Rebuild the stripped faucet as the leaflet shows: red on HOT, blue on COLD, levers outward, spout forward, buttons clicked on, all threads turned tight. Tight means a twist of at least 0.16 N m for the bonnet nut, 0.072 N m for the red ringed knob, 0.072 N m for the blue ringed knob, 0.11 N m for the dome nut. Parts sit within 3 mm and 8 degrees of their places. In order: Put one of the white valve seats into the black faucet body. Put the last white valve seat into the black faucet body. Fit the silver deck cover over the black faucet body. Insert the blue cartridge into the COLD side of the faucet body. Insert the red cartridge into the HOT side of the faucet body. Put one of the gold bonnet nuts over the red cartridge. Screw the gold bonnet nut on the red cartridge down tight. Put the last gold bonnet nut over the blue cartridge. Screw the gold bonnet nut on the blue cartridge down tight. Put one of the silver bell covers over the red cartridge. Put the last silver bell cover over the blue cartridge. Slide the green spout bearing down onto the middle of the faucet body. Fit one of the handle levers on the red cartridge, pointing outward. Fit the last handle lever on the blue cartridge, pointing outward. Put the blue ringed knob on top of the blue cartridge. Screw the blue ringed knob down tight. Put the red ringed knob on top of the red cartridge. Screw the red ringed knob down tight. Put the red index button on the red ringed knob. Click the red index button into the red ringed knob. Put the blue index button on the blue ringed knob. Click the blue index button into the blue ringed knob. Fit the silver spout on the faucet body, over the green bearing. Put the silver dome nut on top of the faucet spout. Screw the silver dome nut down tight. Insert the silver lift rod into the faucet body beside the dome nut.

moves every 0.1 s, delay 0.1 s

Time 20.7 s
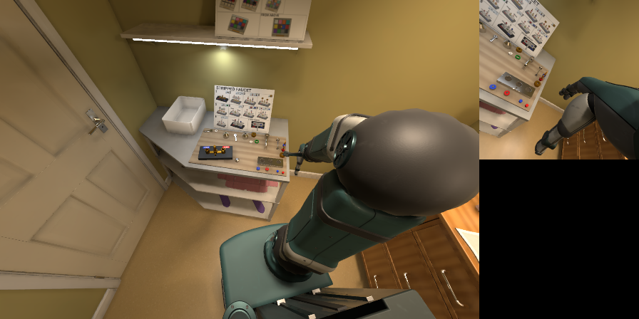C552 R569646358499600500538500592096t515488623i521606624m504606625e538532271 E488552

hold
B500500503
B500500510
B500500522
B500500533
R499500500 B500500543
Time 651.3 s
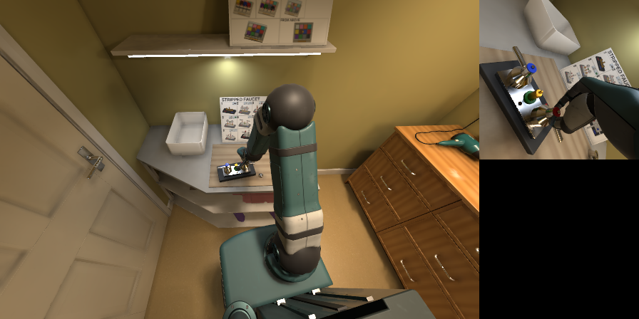C552 R509679385514599506460500592006t513532624i515561625m507544571e525549317 E488552

R506500500496540528500t506517494m500500497
R506500499499537527500m500500497
R505500498500523517500
R502500499t508517495i503482493m500500497
R500500500500501501500
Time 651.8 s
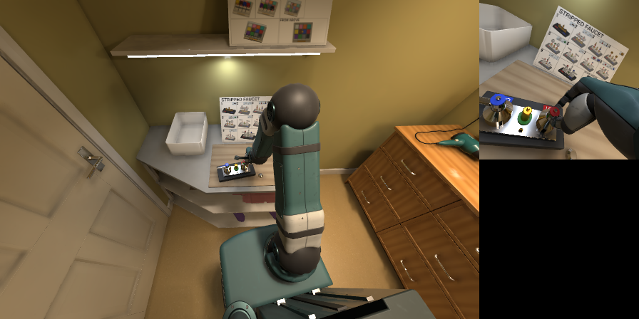C552 R510679385475597504516500599005t511533623i515560625m507544567e528549318 E488552

R500500500500500500500t509517495m500500497
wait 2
Rt507513496i502487495m500501499
Rt502504499i500495499m500501500
Rt500499500i500501500m500500501
Rt500497500i500503500
Rt501496500i500504500
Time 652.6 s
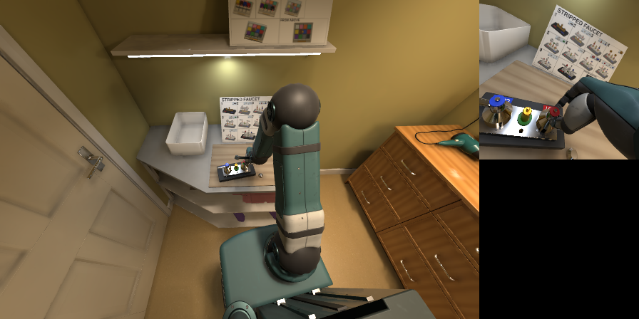C552 R510679385475597504516500599007t511531623i515562625m507544564e528549318 E488552

hold
hold
Rt502499501i500502500m500498503
R499500500500497498500t503499501m500497504
R497499500500482487500m499500507
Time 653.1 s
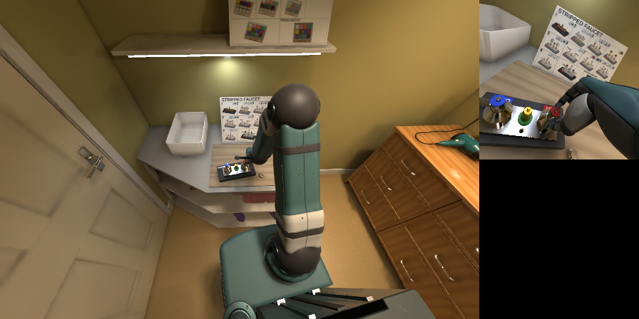C552 R510679385475597504516500599012t512527624i515566625m507543566e528549318 E488552

R495499500501466475500m499501506
R494499500504458470500t501500500m500500502
R494500499508457470500m500500502
R495501496513457471500m500500502
R496502495517461473500
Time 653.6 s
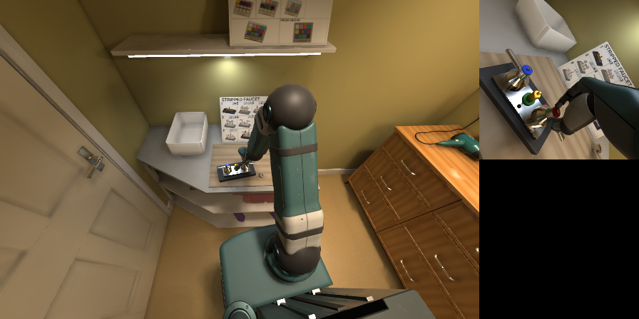C552 R509679385518598510453499588013t515527624i516567625m506542572e526549317 E488552

R497501496512476483500
R499500498505491493500m500501501
R500500500
R500500500500500500500
hold
hold
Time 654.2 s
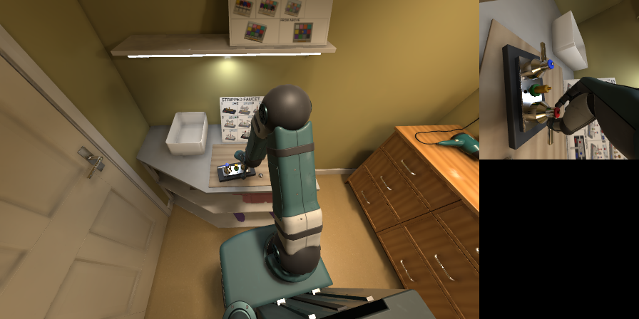C552 R509679385532590531429501571014t515527624i516567625m506543574e524549317 E488552

R500490500t500497500i499503500
R501482500499501501500
R504483500498506504500i500502500
R507491502496510507500i500501500
R509497503495513509500
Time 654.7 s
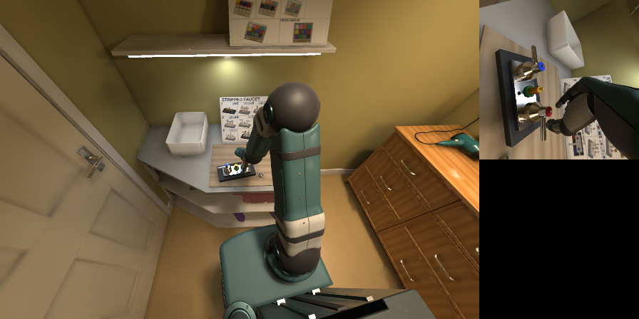C552 R510673385529592526435499576018t515524624i515569626m506543574e526545312 E488552

R510500502495514509500
R510501502496514509500
R510502502496515509500
R510502502495515509500
R511502501495515509500
